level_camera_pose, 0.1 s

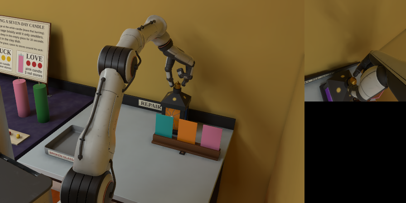R 142 569 1314, -1 100 1, 97 1 26, 18, tips 22 39 177, 21 94 178, 9 62 105, -14 57 94, -30 55 85. Base. Camera 1667, 2 45 89, 100 -4 0
R535642579499600501597501526018t500500500i500500500m500500500r500500500l500500500 B500500500

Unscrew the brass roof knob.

R535642579500600500600500499018m500500501
